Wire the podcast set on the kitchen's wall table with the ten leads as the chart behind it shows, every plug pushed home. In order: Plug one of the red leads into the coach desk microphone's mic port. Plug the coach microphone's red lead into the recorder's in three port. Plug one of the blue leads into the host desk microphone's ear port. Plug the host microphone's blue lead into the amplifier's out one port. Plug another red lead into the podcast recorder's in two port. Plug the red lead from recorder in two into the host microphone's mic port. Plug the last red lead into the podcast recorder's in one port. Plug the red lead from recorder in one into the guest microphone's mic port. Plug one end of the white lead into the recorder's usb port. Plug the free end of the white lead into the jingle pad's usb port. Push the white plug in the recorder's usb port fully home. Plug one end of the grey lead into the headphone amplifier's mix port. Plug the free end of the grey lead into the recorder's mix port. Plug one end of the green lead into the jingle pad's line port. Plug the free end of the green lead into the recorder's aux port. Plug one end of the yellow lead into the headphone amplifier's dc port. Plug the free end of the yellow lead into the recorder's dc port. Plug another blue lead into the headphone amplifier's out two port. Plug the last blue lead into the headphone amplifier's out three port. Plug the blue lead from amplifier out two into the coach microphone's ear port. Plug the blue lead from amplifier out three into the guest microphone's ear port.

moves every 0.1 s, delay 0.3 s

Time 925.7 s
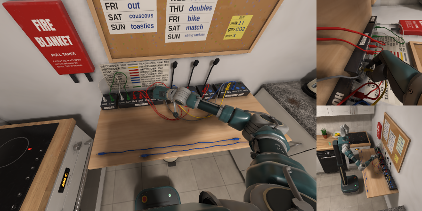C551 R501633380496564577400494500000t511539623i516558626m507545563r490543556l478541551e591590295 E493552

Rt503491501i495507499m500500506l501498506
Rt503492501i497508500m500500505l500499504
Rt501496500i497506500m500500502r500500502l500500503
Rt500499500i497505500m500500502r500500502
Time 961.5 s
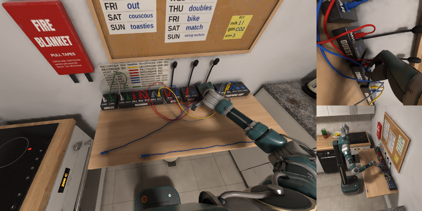C551 R577633382553575540463479590000t513536625i516557626m507545563r490543556l478542551e606595271 E493552

R497508499i501493498m500500502l501499501
R497506500t502508498m500499503r500499502l501499502
R498504499t502507498i501494498r500499503
R498505499m500499503l501499502
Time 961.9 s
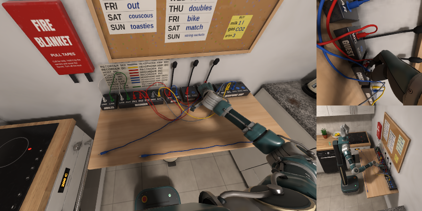C551 R577634382553575540464477590000t513536625i516558626m507545563r490543556l478542551e605596271 E493552

Ri501494498r500499502
Rt503506499m499500502r500499502l500500502
Rm499500502
Ri501494499l500500501
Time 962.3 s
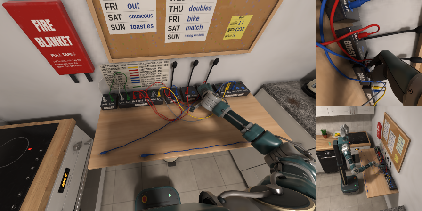C551 R576636382553574541464477590000t511537625i516559626m507544567r490542559l479540554e604597271 E493552

Rr500500501
Rm500500501
Ri501493498l500500501
hold
hold
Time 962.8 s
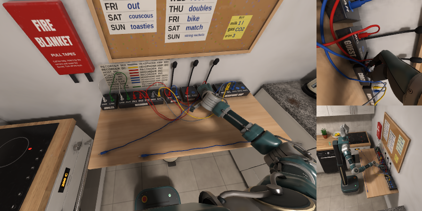C551 R576636383553574541464477590000t511537625i516559626m506544569r490541561l478540555e604597271 E493552

R499501499t504508498i501491498
R500498498t505512497i502487496m500500499r500500499l501500499
R500493497500500500500t505515496i502484495m500500497r500501497l501501498
R500488496t505516495i503484494e506492499
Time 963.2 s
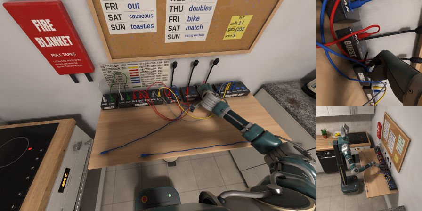C551 R576636383553574541464477590000t511537625i516559626m506544570r490541562l478540556e604597271 E493552

R502483493502501501500m500500497r500500497l500501498e509489498
R505481491502503503500m500500497r499501497l500500498
R510482491503506506500
R514484492504508510500m500501498l500501498
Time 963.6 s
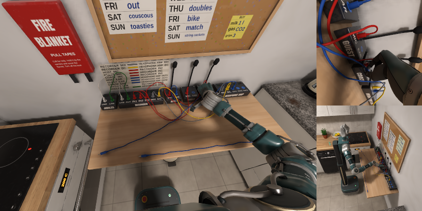C551 R577633381553574541464477590000t512537625i516557626m506544567r490542559l479541554e606595270 E493552

R519488493505510513500
R520490495506511514500
R521491495506512514500
R521491495506512515500
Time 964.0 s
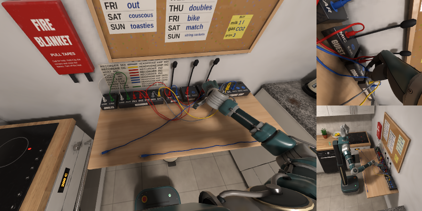C551 R581626378548578540475469592000t513537625i517557626m506544564r490542557l478542552e610591266 E493552

R521490495505512515500
R521491495505512514500m500500499r500501499
R521492495506512514500
R521493496506512514500
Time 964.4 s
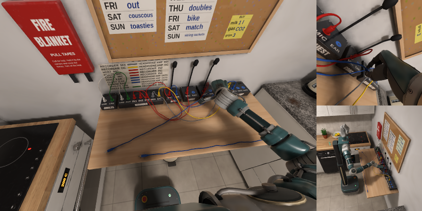C551 R590623377538584539498459591000t513537625i517557626m506545564r490542557l478542551e613589261 E493552

R522494498506512514500
R522496500506512514500e501500494
R522499500506512515500
R523499500506512515500
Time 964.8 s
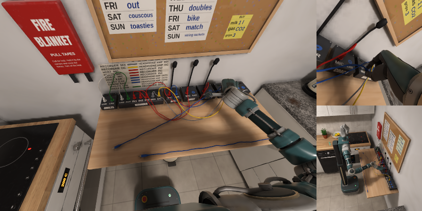C551 R597620375528587540519454587000t513537625i517557626m506545563r490543556l478542551e614589258 E493552

R523500500505512515500
R522499501505512514500
R522499501506512514500
R522499501506512514500
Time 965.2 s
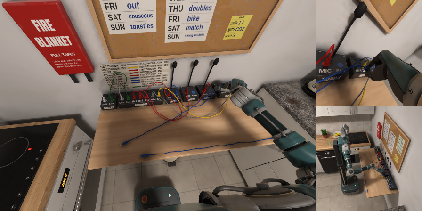C551 R607620376515589544546454576000t513537625i517557626m506545563r490543556l478542551e613591256 E493552

R522500501506512514500
R522500501506512514500
R521501503506513515500e494508505
R521501505506513515500
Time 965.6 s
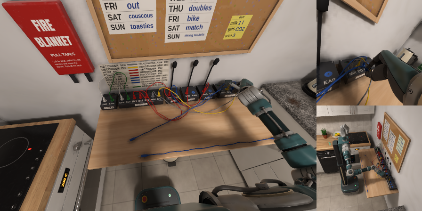C551 R615620377506587548564460565000t512537625i517557626m506545563r490543556l478542551e612593255 E493552

R519502508506512514500
R518503509506512514500
R518503510506512514500
R518504509506512514500
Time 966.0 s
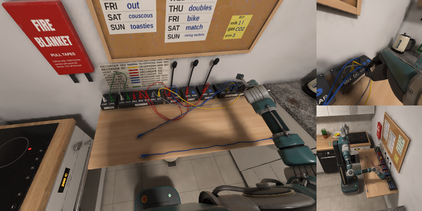C551 R625621380495583556584472548000t512537625i517557626m506545563r490543556l478542551e608598258 E493552

R518504509506512514500
R518504509506512515500
R517503510505511514500
R515503509505511513500
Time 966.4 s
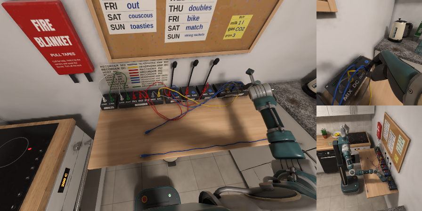C551 R632622384490577563593485533000t513537625i517557626m506545563r490543556l478542551e605601263 E493552

R511501506504509509500
R506501503503506506500
hold
R500500499
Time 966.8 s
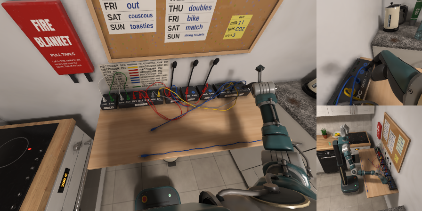C551 R639623389486570570598503517000t513537625i517557626m506545563r490543556l478542551e600602270 E493552

R499499499500500500500
R499499499
hold
hold
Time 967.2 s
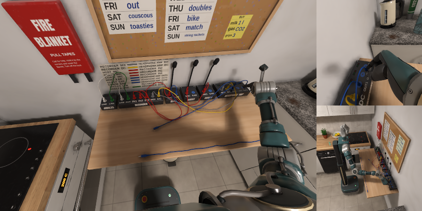C551 R641624390486567573599508512000t513537625i517557626m506545563r490543556l478542551e599603272 E493552

hold
hold
hold
R499498498
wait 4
R497501506501500502500
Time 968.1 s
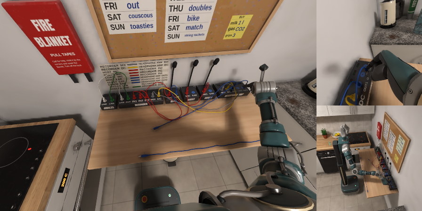C551 R641623390485567573599508512000t513537625i517557626m506545563r490543556l478542551e599603272 E493552

R496503514502500503500t505522492i503479492
R494506520503500504500t506527489i504475489
R495507519503500503500
R496507511502500502500i504475489
R498506503
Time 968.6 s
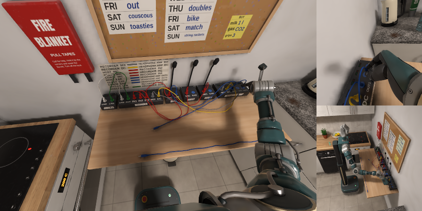C551 R640625394483565574599511512000t513537625i517557626m506545563r490543556l478542551e597602275 E493552

R499503498
hold
hold
hold
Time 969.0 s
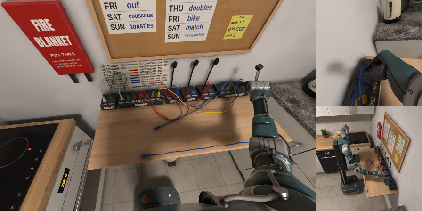C551 R639628399482563575598513513000t512537625i516556626m506545563r490543556l478542551e594602280 E493552

R499500499503500497500t507533485i506469484
R498502498506500494500t507534484i506468483
R498504497505500494500
R499504498
R500505499
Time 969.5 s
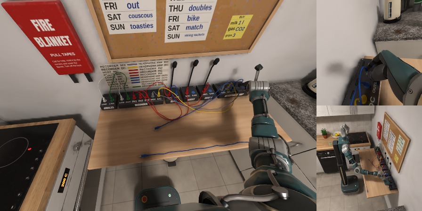C551 R639628399483562577599510513000t512537625i516556626m506545563r490543556l478542551e593603279 E493552

R499506500
R499506499
R499506499
hold
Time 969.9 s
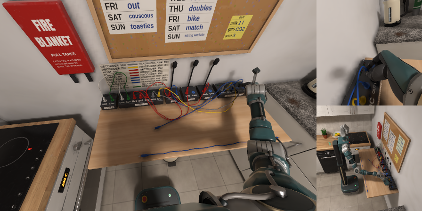C551 R640628399486559579599506513000t513537625i516556626m506545563r490543556l478542551e593604279 E493552

hold
R499503499
R499500499
R499498498498500502500e505495500
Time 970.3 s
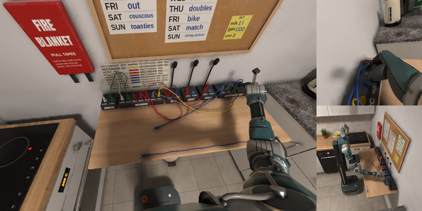C551 R640628400486559580599506513000t514537625i517556626m506545563r490543556l478542551e593604279 E493552

R498497497498500503500
R498497496
R498497497499500501500
hold
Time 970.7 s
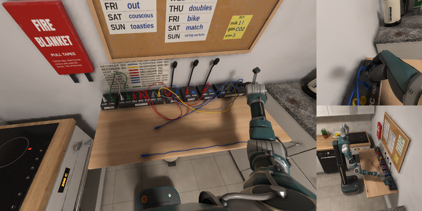C551 R640628399485560578599508513000t513537625i517556626m506545563r490543556l478542551e594603279 E493552

hold
hold
hold
R499500499497500503500
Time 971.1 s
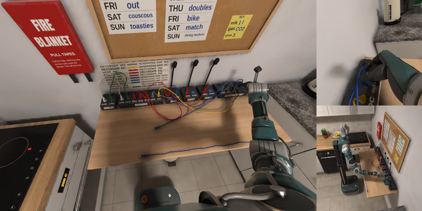C551 R639628398484561578599509513000t511537625i517556626m506545563r490543556l478542551e594603278 E493552

R499501500494500505500t510534484i506468483
R500502500494500504500
R499504499
R499505498
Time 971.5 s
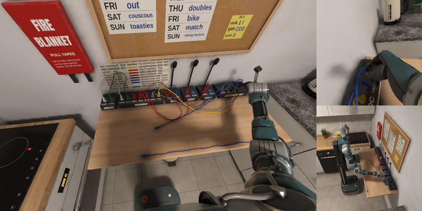C551 R639628398482562576598512513000t510538625i517556626m506545563r490543556l478542551e595602280 E493552

R498507498
R498507499t511534484
hold
hold
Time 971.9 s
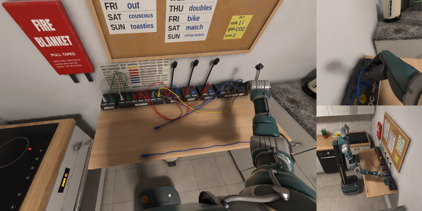C551 R640628399481565574598515512000t510537625i517555626m506545563r490543556l478542551e595601282 E493552

hold
hold
R498503499
R498500499
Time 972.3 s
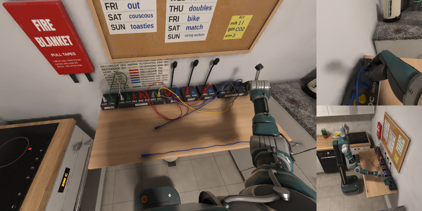C551 R640628399481564574598515512000t512537625i517555626m506545563r490543556l478542551e595600282 E493552

R498498499499500501500
R498496498499500503500
R499496498499500508500
R499497498498500511500t511535483i506470484
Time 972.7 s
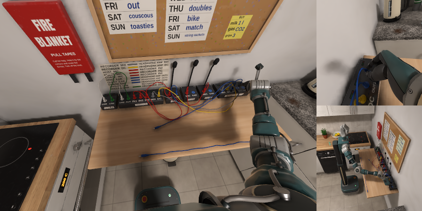C551 R640628399481565574598515512000t512537625i517555626m506545563r490543556l478542551e595600282 E493552

R499498498498500508500
hold
R499499498500500501500
hold
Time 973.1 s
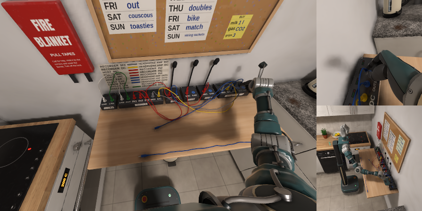C551 R639627398474564572596526512000t512537625i516555626m506545563r490543556l478542551e595598283 E493552

R499498499
hold
hold
hold
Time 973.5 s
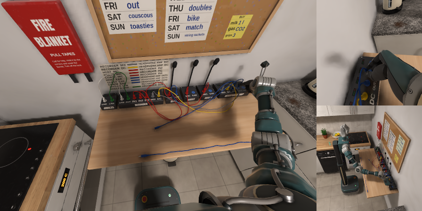C551 R639627398473564572595528512000t512537625i516555626m506545563r490543556l478542551e595598283 E493552

R498500497501500494500
R498500497502500490500
R498501497502500492500
hold
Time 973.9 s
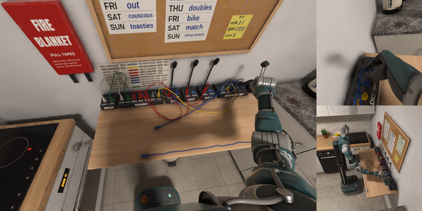C551 R639627398474564572596525512000t512537625i516555626m506545563r490543556l478542551e595598283 E493552

R499499498500500499500
hold
hold
R498501498501500499500
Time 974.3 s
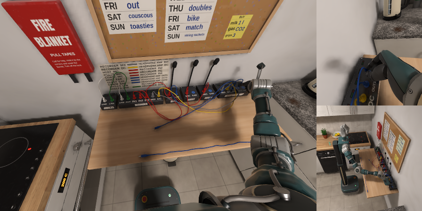C551 R639628398479565573598518512000t512537625i516555626m506545563r490543556l478542551e595600281 E493552

R498504498
R498506498501500499500
R499505499
hold
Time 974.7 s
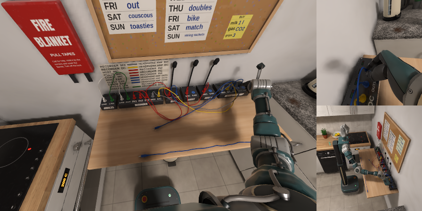C551 R639628398479565573598517512000t512537625i516555626m506545563r490543556l478542551e595600281 E493552

hold
hold
R498505498
R498507498
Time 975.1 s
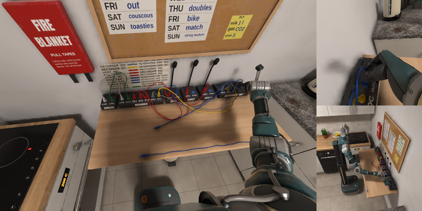C551 R640629399480564574598516512000t514537625i516555626m506545563r490543556l478542551e595601281 E493552

R498510498
R498511499
R497514498
R497516499t505535483
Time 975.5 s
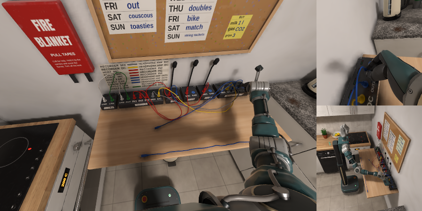C551 R640630399480564574598516512000t515537625i516555626m506545563r490543556l478542551e594601281 E493552

R497514500
Rt500527487i504478488
R497500504t499521491i504482492
R498496504t498518493i503485493m500500501r500499501l500499501
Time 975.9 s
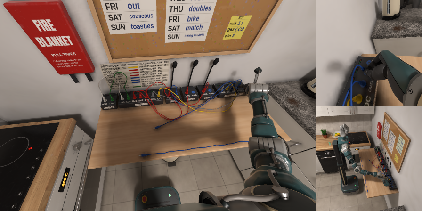C551 R640633398480564574598516512000t519542624i517549624m506545563r490543556l478542551e594602282 E493552

R498496504t499519492i503482492m500500502r500499502
Rt501520491i504481490
Rt501522490i504479490
Rt502523490i504478489l501500500
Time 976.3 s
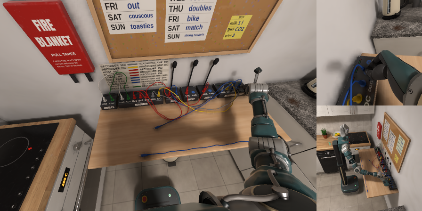C551 R640632398480565574598516512000t516542624i517551625m506545564r490542557l478541552e594602281 E493552

hold
R498499500t501515493i503486493m500500502r500499502l501500501
R499500498t500499498i500500498l500500503
Rt499488500i498511500m500500506r500499506l500499504
Rt498488501i497512501m500500506r500500504
Rt499488502m500500504r500500504
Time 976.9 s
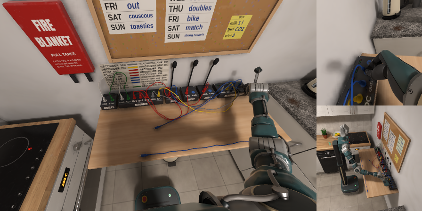C551 R640632398480565573598516512000t516543624i517552625m506545565r490542558l478541552e594602281 E493552

R499498498m500500502l500500502
Rt500498500m500500502r500500502
hold
Rm500499501r500499501
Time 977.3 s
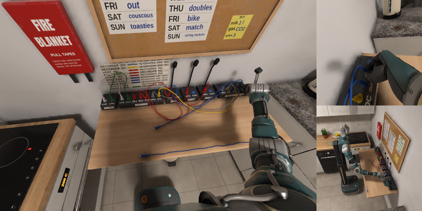C551 R640633397480565574598517512009t515530624i515563626m506545572r490541564l478540556e594602280 E493552

Rm500499501r500499501l501499501
hold
hold
R498497501501500495500l500500501
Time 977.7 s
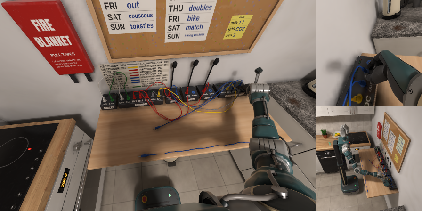C551 R640632397480565574598517512009t515530624i515564626m506544574r490540566l478540559e594602280 E493552

R497495503502500490500l500500501
R495495504502500487500
R495496503502500488500e497503501
R496498501501500492500
R499498499501500497500
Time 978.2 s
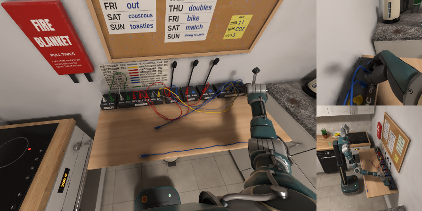C551 R640631398487565575599505512009t515530624i515564626m506544574r490540566l479539560e593603280 E493552

hold
hold
Rt500504500i500494500
hold
Rt500504500i501494499
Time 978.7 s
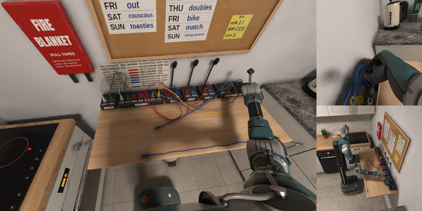C551 R639631399491565576599499513009t515530624i515564626m506544574r490540566l479539560e593604279 E493552

Rt500504500i501493500
Rt500499500
Rt500502499i500497499
Rt501508497i501493496m500500498r500500498l500500498
